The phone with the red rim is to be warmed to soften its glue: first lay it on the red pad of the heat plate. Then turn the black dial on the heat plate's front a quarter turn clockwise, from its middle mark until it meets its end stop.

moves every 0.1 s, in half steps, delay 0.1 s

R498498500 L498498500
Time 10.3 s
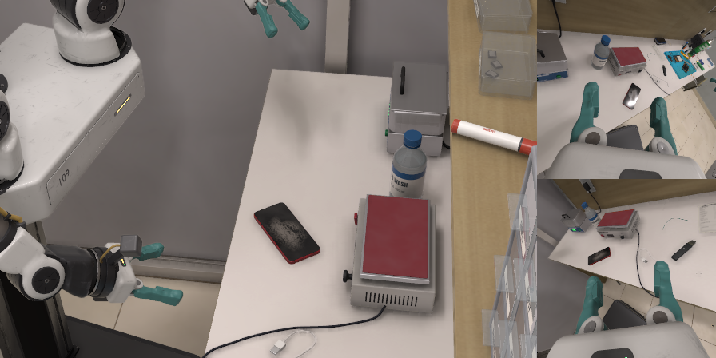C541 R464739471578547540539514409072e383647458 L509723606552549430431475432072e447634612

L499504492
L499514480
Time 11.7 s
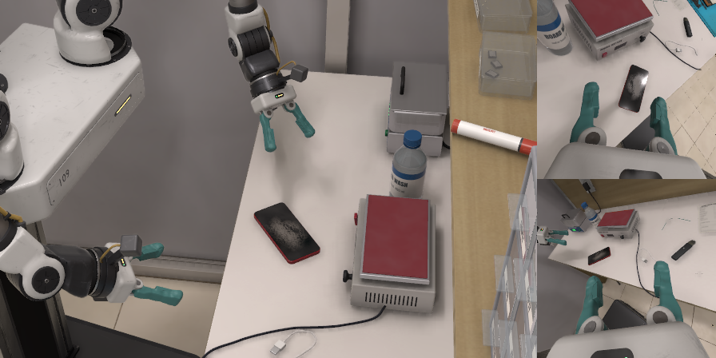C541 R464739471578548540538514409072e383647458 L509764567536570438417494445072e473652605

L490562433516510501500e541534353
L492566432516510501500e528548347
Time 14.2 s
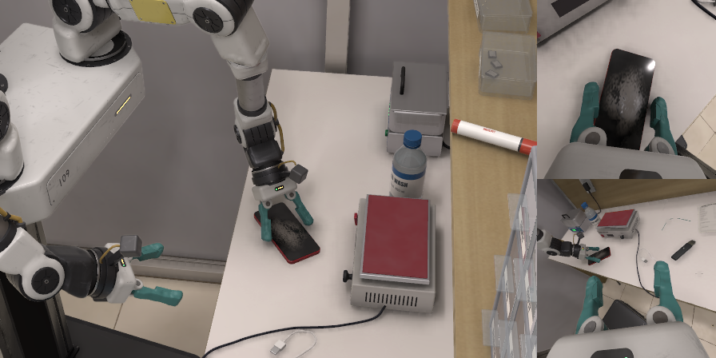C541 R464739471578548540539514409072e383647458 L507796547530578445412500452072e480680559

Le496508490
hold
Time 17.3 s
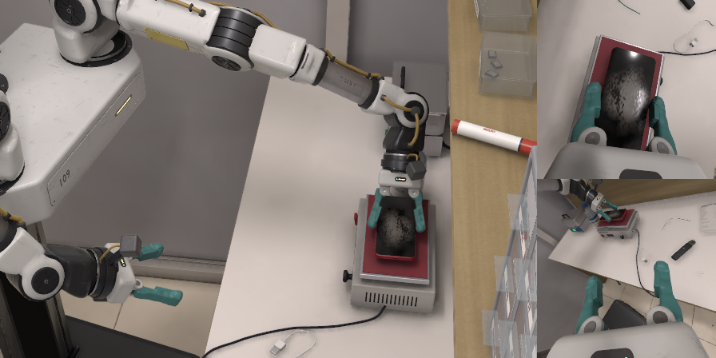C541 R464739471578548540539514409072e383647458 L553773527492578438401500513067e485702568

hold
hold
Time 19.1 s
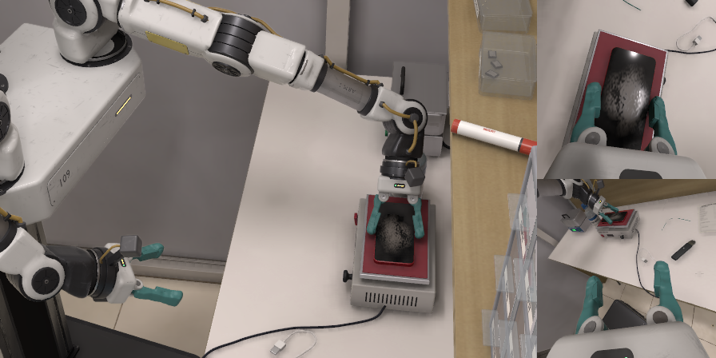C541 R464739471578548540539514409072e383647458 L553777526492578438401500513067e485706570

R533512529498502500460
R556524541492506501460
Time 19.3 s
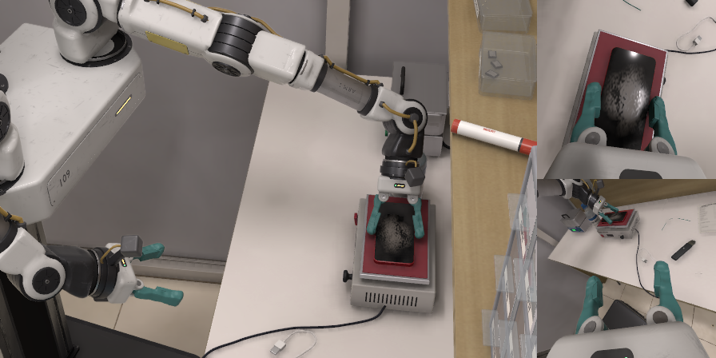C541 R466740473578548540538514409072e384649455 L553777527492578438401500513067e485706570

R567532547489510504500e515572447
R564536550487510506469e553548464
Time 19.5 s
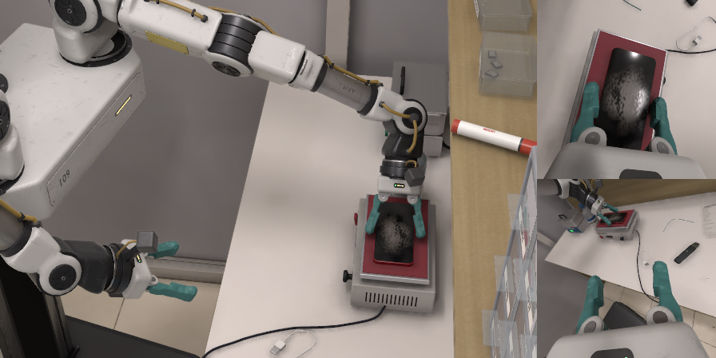C541 R473743477579549537536511407048e385657450 L553777527492578438401500513072e485706570

R552534544485510509500e605496506
R549534536481512509500e632468538
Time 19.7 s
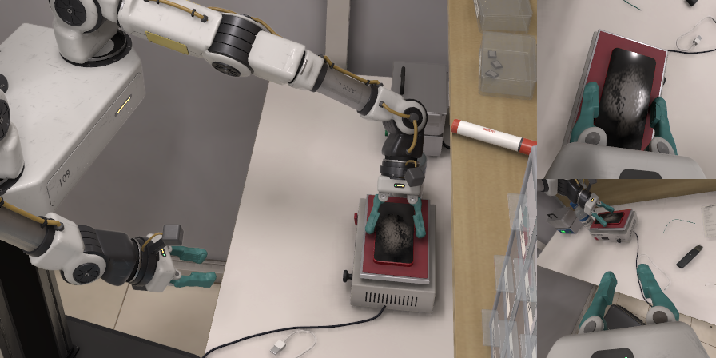C541 R479747481579553532533509406029e395658449 L553777526492578438401500513072e485706570

R537524524483512505500e605472541
Le504498510
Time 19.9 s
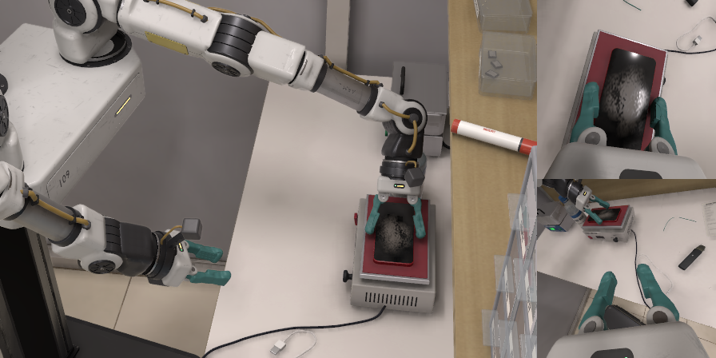C541 R484750485578557526529504404029e406655453 L553777526492578438401500513072e485706570

hold
R498498498498500500500 Le505496515
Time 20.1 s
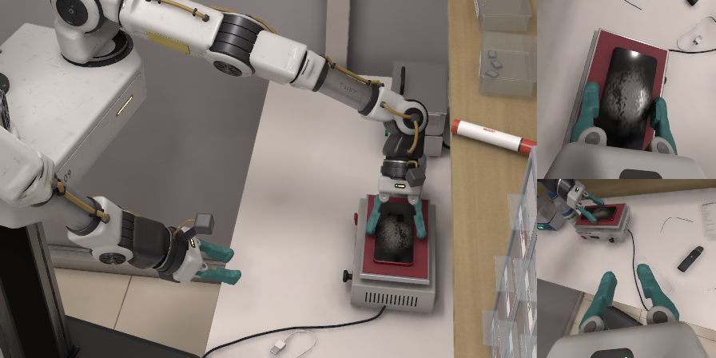C541 R485751485579557523527502404029e407654454 L553777527492578438401500513072e485705571

hold
Le505500517
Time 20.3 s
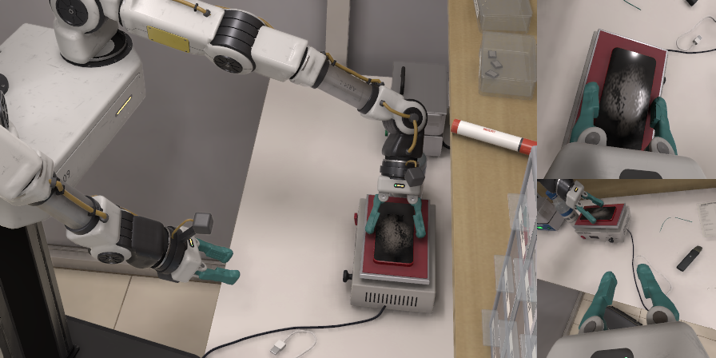C541 R485751485578558523527501404029e408654454 L553777526492578438401500513072e486704572

R517512513492506503500 L498490502
R544534533481514507500 L496478503
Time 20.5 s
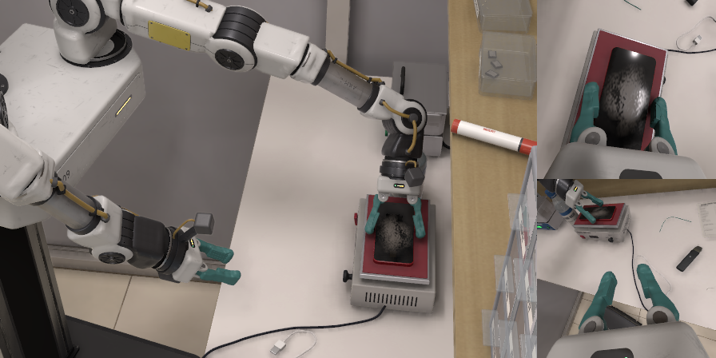C541 R486751485578558522527501404029e411654456 L553777527492578438401500513072e486703573

R550542540477516510500e629492589 L495476505
R536530530483512509500e603482604 L495478507
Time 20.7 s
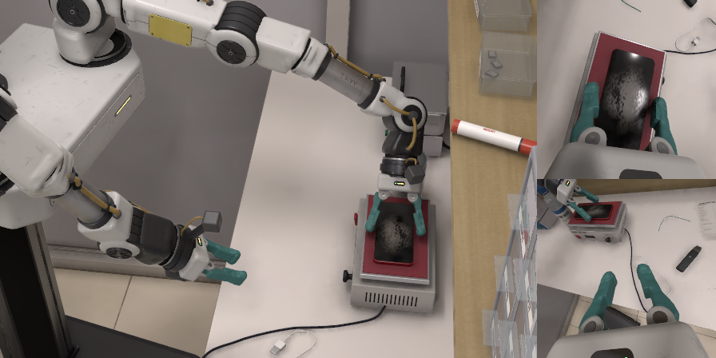C541 R491756489577562514522495403029e425653464 L553774527492578438401500513072e486699573

R516518520489508506500e582476622 L493482509
R511510514490508504500e572476644 L491480508e503476508
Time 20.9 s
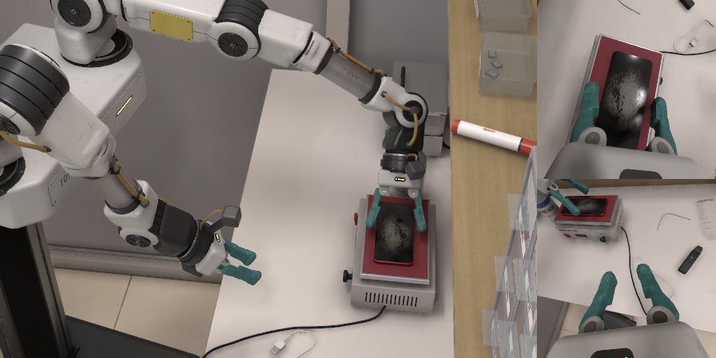C541 R494759491576564509519491402029e433651475 L553773527492578438401500513072e487696573

R511512514492508503500e565490665 L491480508
R517508515492508503500e550506684 L492482510
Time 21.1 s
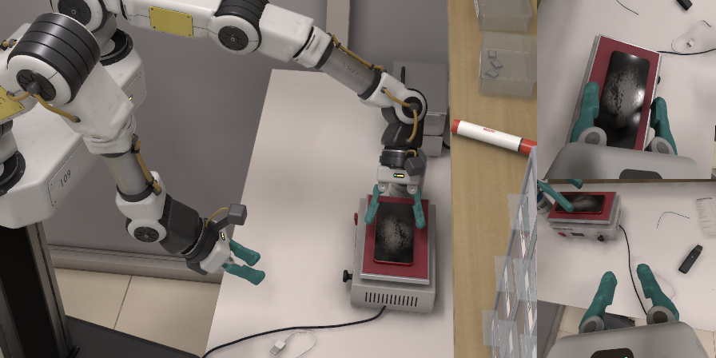C541 R495760493575566505517488402029e440650491 L552771528492578438401500513072e487693574

R517512515490506504500e536526693 L493484509
R517508515490506504500e514546695 L493482507
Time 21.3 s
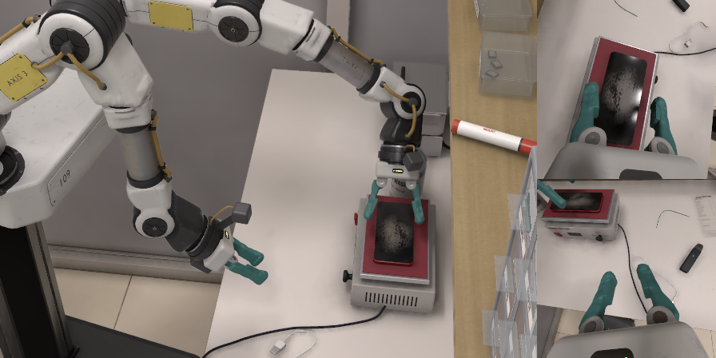C541 R497761494574567502515486402029e444652510 L552769529492578438401500513072e487691574

R519508517489508504500e490580711 L489480516498496500500
R524506522486510502500e463606709 L482478527496492501500
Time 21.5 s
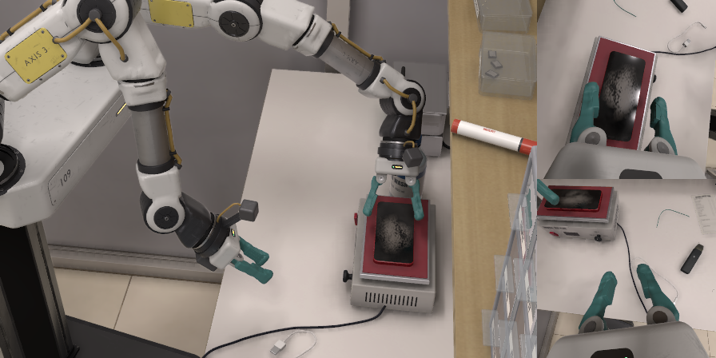C541 R499763496573568499514484402029e444658530 L551768530492578438401500513072e487687574

R529506527484510501500e450606665 L480476536496490501500
R527510528484510503500e453586606 L478476536496490503500
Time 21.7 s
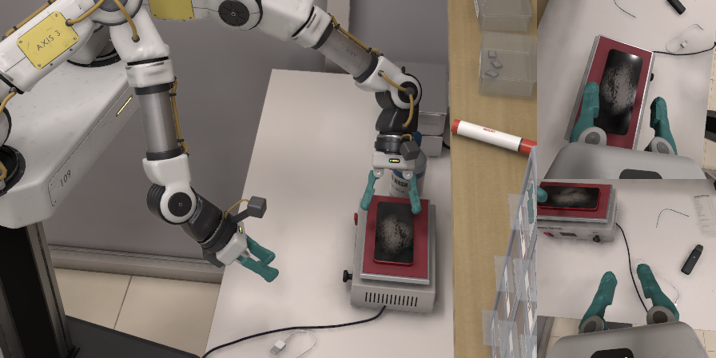C541 R502764498572569494511480403029e439669548 L550766533494577436400500509072e486681576

R527516528483512505500e461564568 L477476543494488503500
R535524539477516508500e463556553 L468474560490480504500
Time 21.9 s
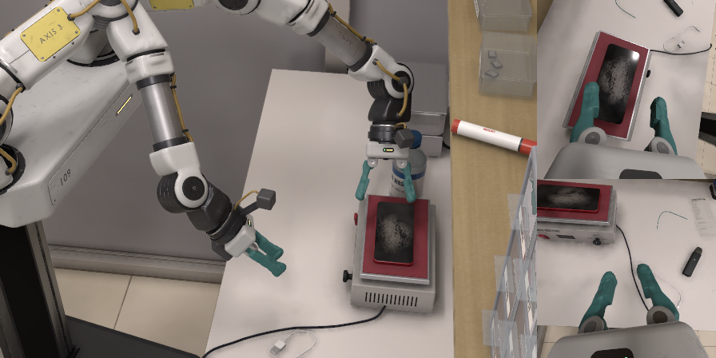C541 R505765501571570488508475404029e435675555 L548763537496576435400499505072e486676579

R541532552473522511500e469554542 L459470580489474504500
R545534559470524511500e484540523 L453464591487470504500
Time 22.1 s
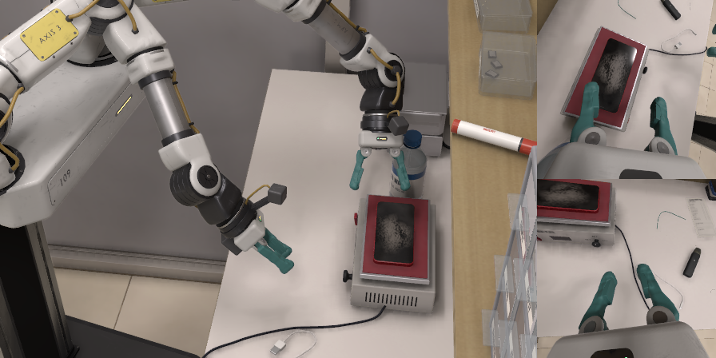C541 R509768505567571478504467406029e431681559 L544761544501573432400498497072e484668584

R543532558468522512500 L453460589487470504500e473438568
R543534551468522512500e536520473 L454458587487470504500e469446564
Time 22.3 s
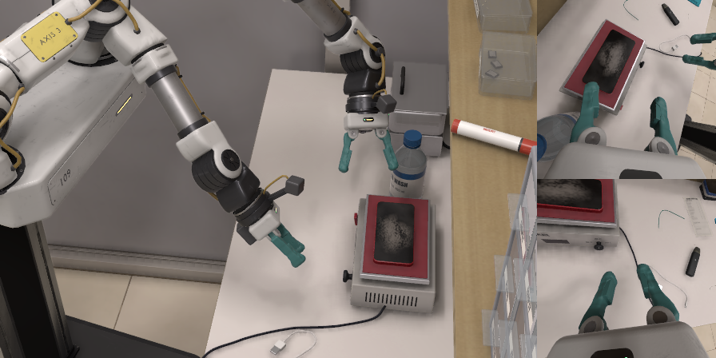C541 R514772512562570465498457410029e432684560 L540757554508570429401497487072e481661591

R544536545471520511500e553524456 L456458587485472505500
R547538536479516508500e558538447 L456458587485472505500
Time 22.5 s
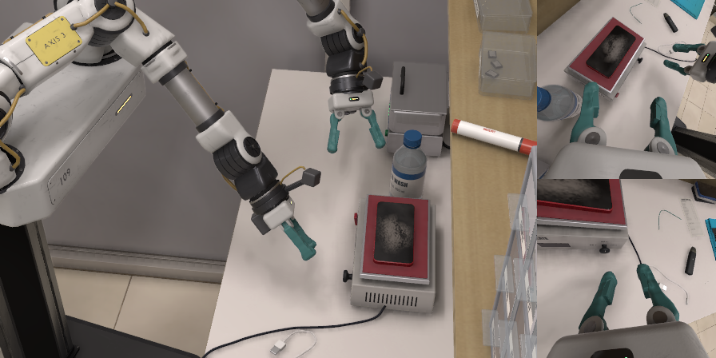C541 R519776517556568453493447415029e437686555 L535753563514567427403495476072e477656597

R543540527487510504500e552546446 L456460587487474504500
R530534509e539544459 L461466578490480504500
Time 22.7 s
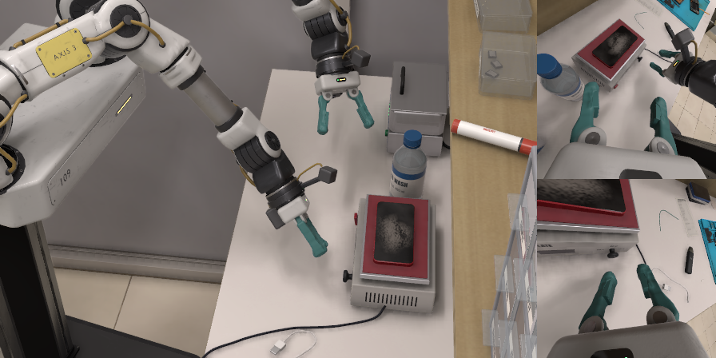C541 R524780521551566445490441420029e443691550 L531749572521563425406492467072e473652602

R516524497498502500500 L467474565492486503500
R503514495 L472482550
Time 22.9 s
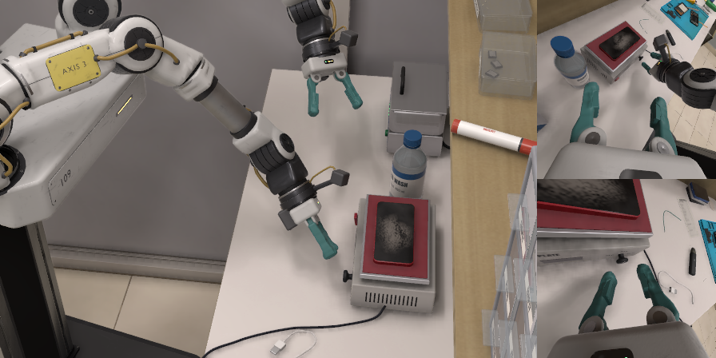C541 R527783521550565443489440421029e445694547 L528746580526561425409490461072e470649605

L479486540
L484490527
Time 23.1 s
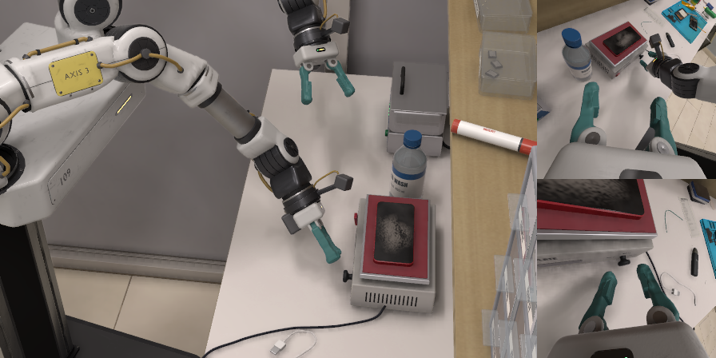C541 R527784521550565443489439421029e446695546 L525744585527560425409489459072e469648606

L489492518500500500500
L493496507
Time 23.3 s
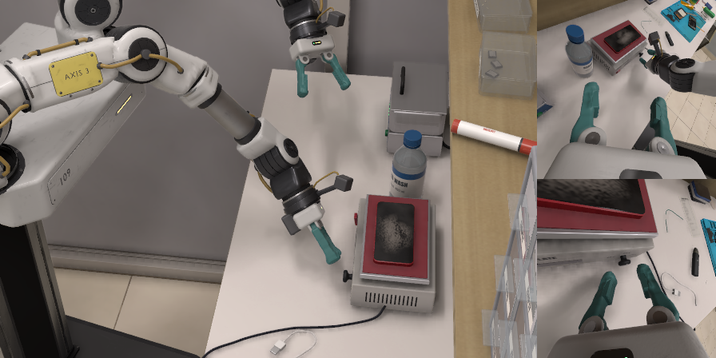C541 R527785521550565443489440421029e445695547 L524744587526560425409489459072e468648607

hold
L498498498
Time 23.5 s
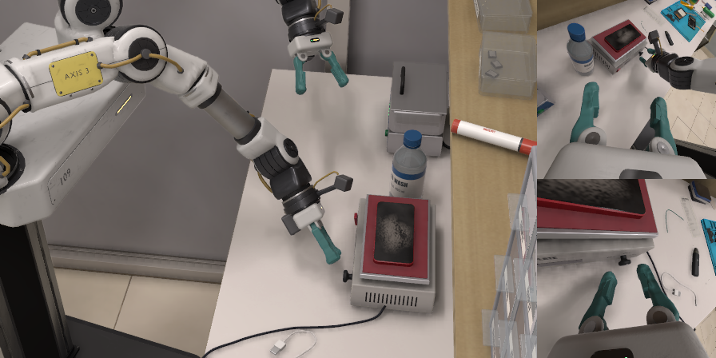C541 R527785521550565443489440421029e445695547 L524743588527560425409489459072e468648607

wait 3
L497498496
R496496499
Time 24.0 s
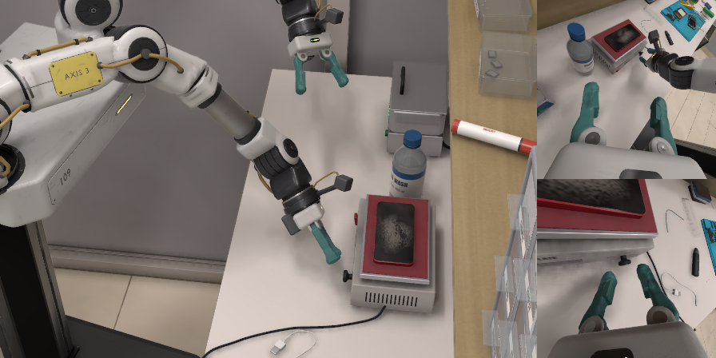C541 R527785521550566443489440421029e445695547 L524743588527560425409489459072e468648607

L497496496
hold
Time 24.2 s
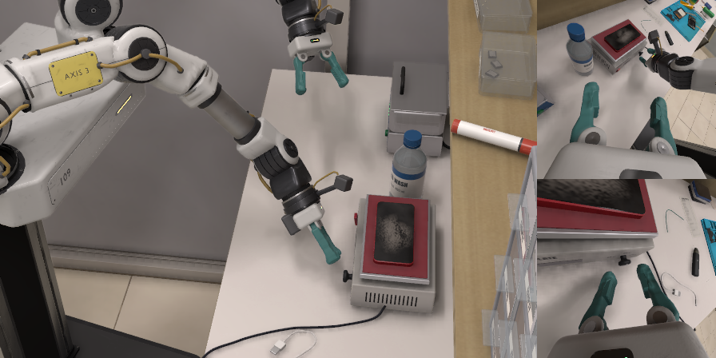C541 R527784521550566443490440421029e445695547 L524743588527560425409489459072e468647607

L498498498
hold
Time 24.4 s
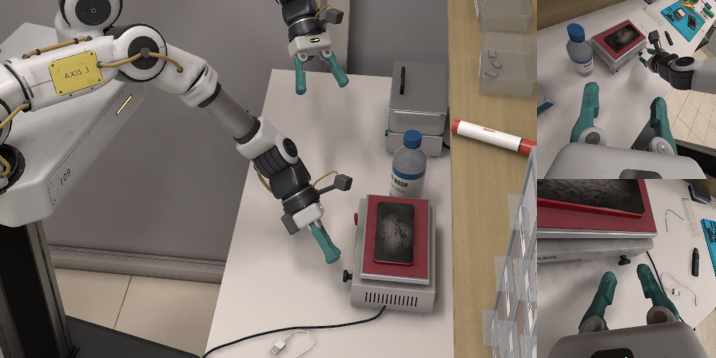C541 R527784521550566443489440421029e445695547 L524743588527560425409489459072e468647607

R503504493
R508512486
R511520482
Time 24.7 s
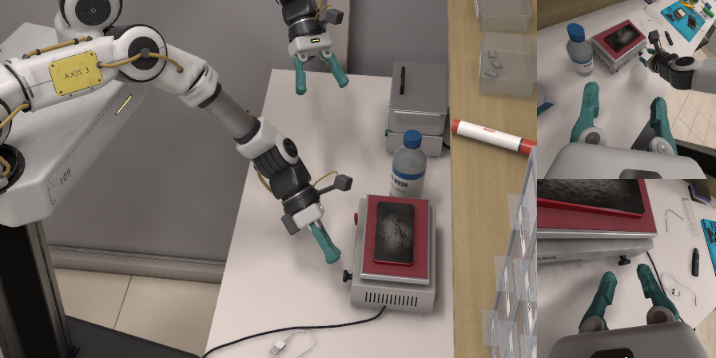C541 R528785520550565443489440421029e446696546 L524743588527560425409489459072e468648607

R513524481
R513520483
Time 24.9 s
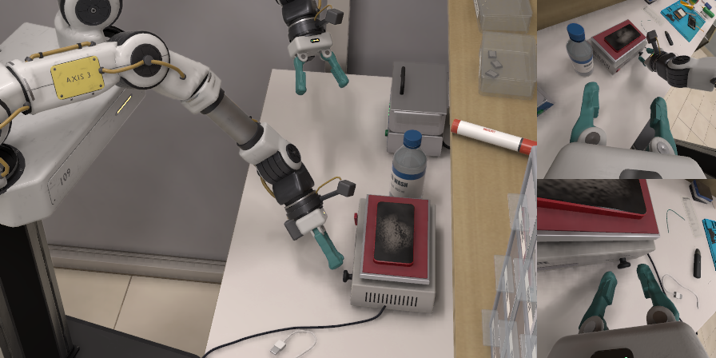C541 R529787518550565443489440421029e447699543 L524743588527560425409489459072e468648607

R510516486
R506512489
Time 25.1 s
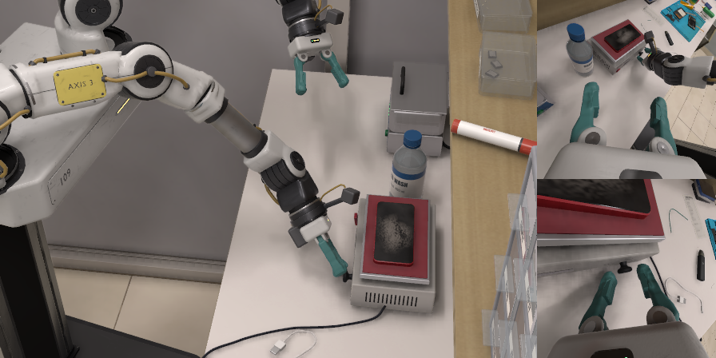C541 R531790517550566443489440421029e448702541 L524743588527560425409489459072e468647607

R503506491
R499502496
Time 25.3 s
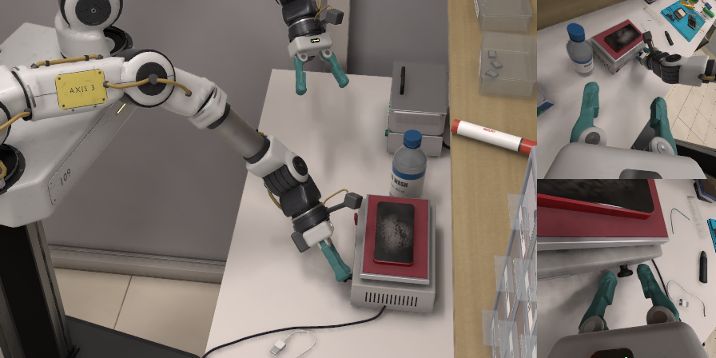C541 R532791516550566443489440421029e449703540 L524743588527560425409489459072e468647607

hold
hold
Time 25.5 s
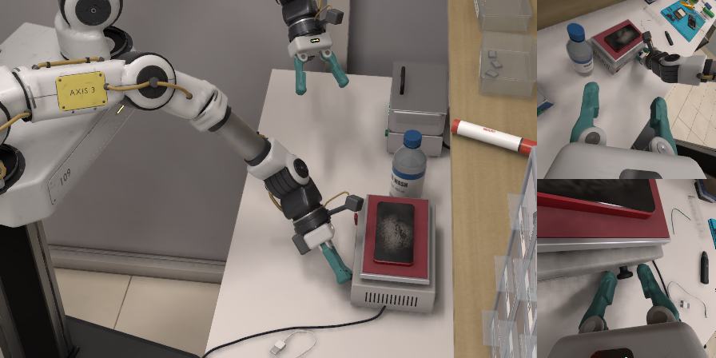C541 R532791516550566443489440421029e449703540 L524743588527560425409489459072e468647607

R498498498500500498471
hold
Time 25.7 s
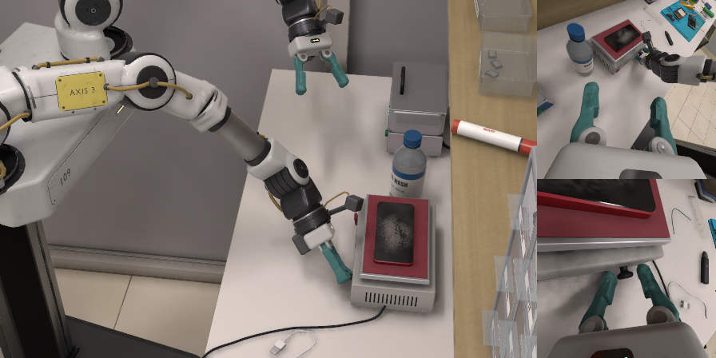C541 R532791516550565443489440421029e449703540 L524743588527560425409489459072e468648607

hold
hold
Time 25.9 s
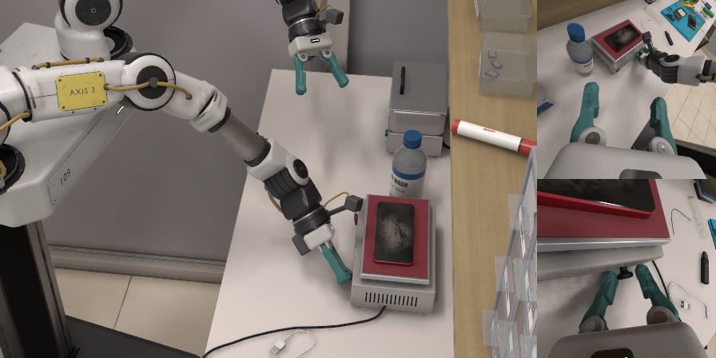C541 R532792516550565443489440421021e449704541 L524743588527560425409489459072e468648607

hold
R498494498508500499500
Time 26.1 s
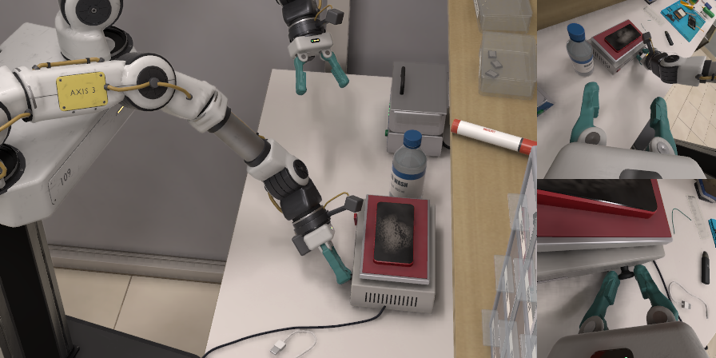C541 R532792516550565443489440421021e449704541 L524743588527560425409489459072e468647607

R498494500516500497500
R498496500526500496500
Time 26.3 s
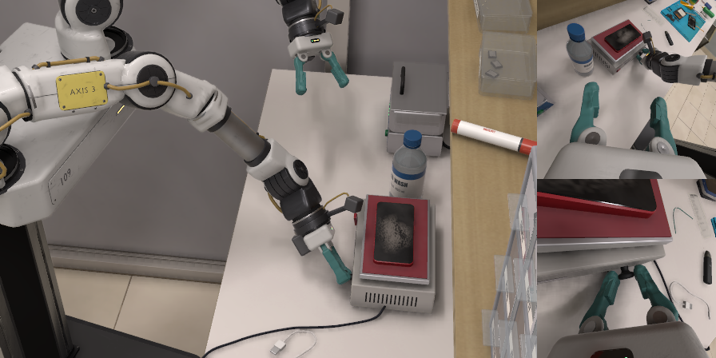C541 R532792516551568447489444418021e449702540 L524743588527560425409489459072e468647607

R498496500533500494500
R498496500538500495500
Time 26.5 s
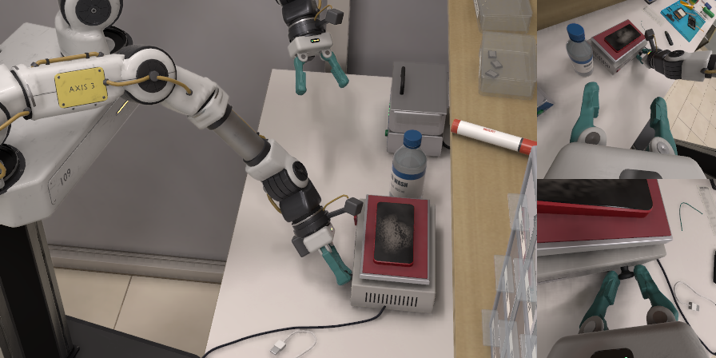C541 R532792516552573455488454412021e450698540 L524743588527560425409489459072e468647607

R498494500538500495500
R498494500538500495500
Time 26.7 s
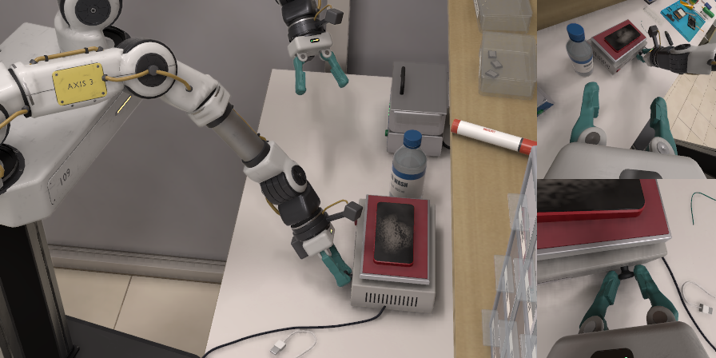C541 R532792516553577465488467407021e451694538 L524743588527560425409489459072e468648607

R498496500537500493500
R496496501537500493500
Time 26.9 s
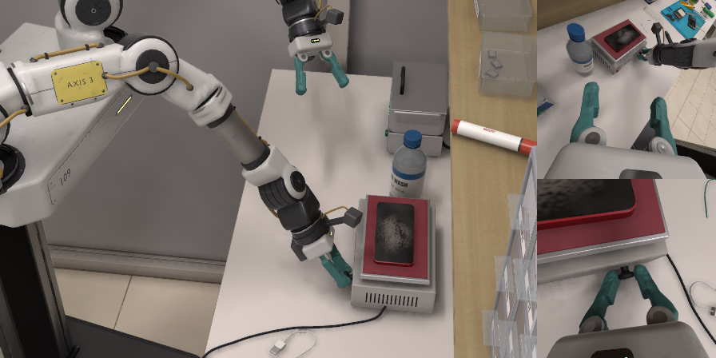C541 R532792516555580477488480403021e452691536 L524743588527560425409489459072e468648607

R496496501536502496500
R496496501536502496500
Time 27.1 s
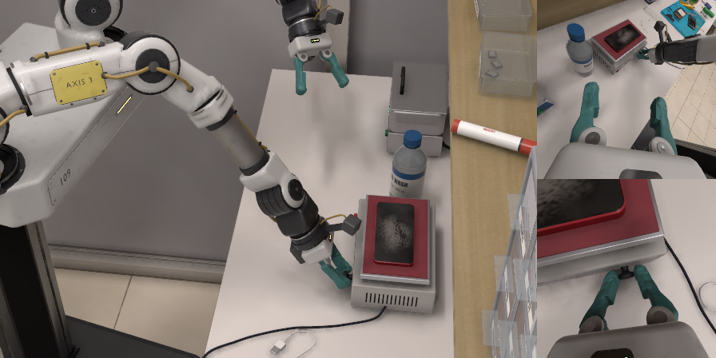C541 R532792516556582487487493401021e453689532 L524743588527560425409489459072e468648607

R498496500538500495500
R498496500537500493500e516492451
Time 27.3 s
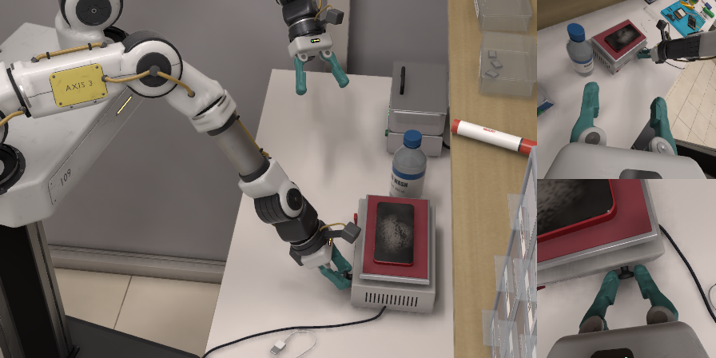C541 R532792516557582498487507401021e455687527 L524743588527560425409489459072e468647607

R498496500537502493500
R498496500538502495500
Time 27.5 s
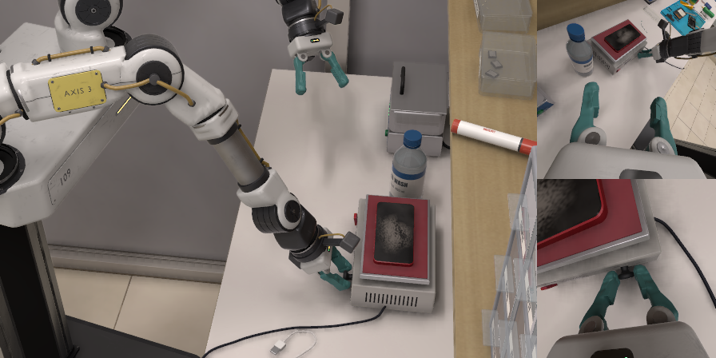C541 R532792517559580509488520403021e456687522 L524743588527560425409489459072e468647607

R498496500538500495500
R498496500538500495500
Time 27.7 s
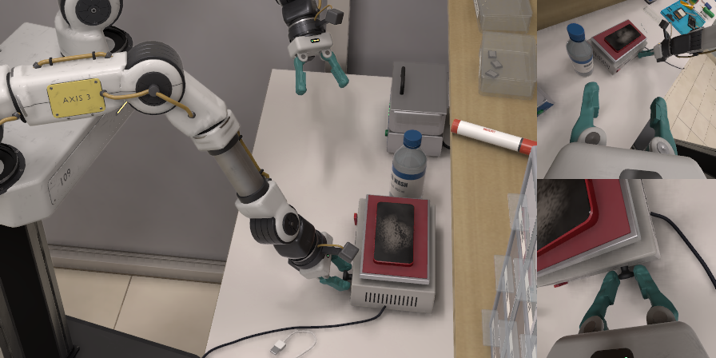C541 R532792517560577520488534407021e457687516 L524743588527560425409489459072e468647607

R498494500537502493500
R498494498537502493500
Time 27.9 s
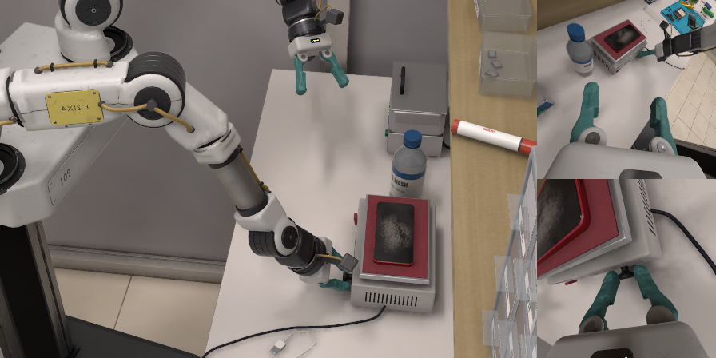C541 R532792517562573530489546412021e458688510 L524743588527560425409489459072e468647607

R498494498538500495500
R498494498538500495500
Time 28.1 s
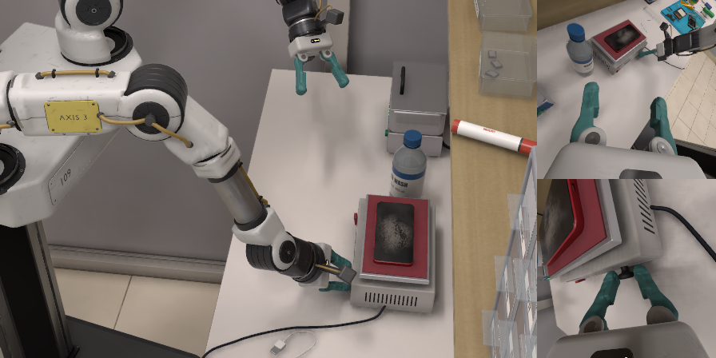C541 R532792517563567540490558419021e458690505 L524743588527560425409489459072e468647607

R498494498538502495500
R498494498536502496500
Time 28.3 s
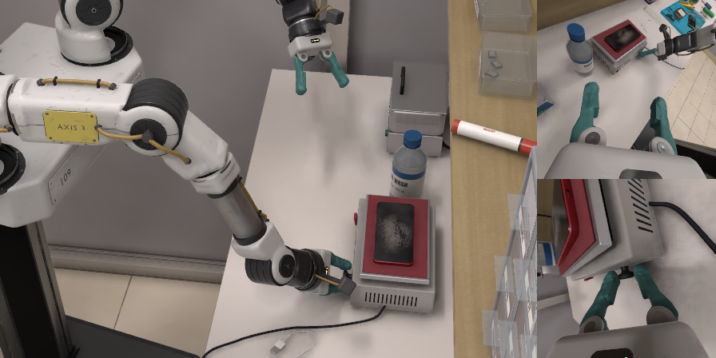C541 R532792517564560548491568428021e458693501 L524743588527560425409489459072e468647607

R498496498532502495500e493534463
R498496498526502496500
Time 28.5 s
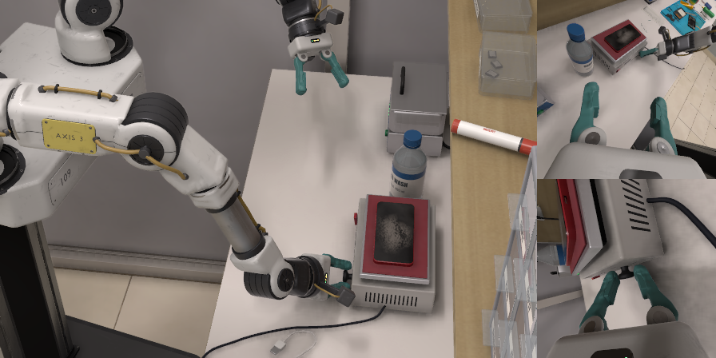C541 R532792517565553555492577436021e458697497 L524743588527560425409489459072e468647607

R498494498520502499500e495524470
hold
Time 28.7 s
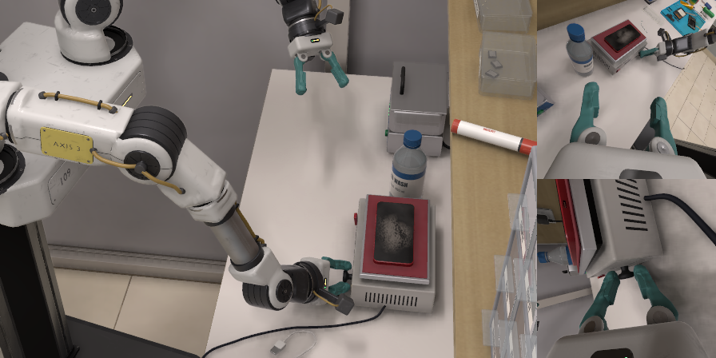C541 R532791517566548558492581441021e457699494 L524743588527560425409489459072e468647607

R498496498506500499500
hold
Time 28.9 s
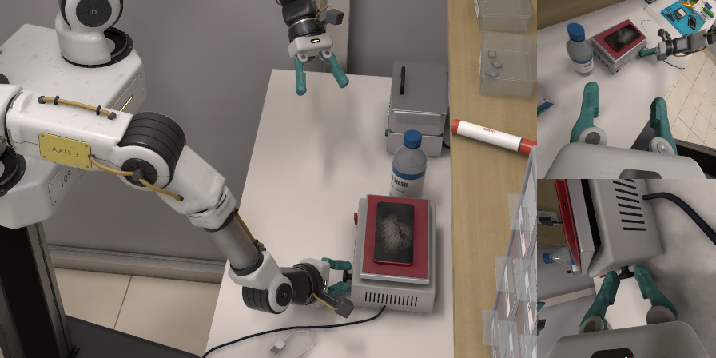C541 R532791517566547559492582443021e457700493 L524743588527560425409489459072e468648607

hold
R498498498500500500500
hold
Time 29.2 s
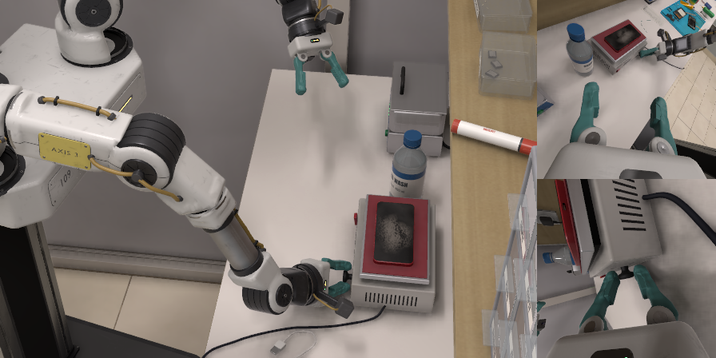C541 R532791517565547559492582443021e457700493 L524743588527560425409489459072e468648607

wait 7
R498498498500500500510
R498498498500500500508
hold
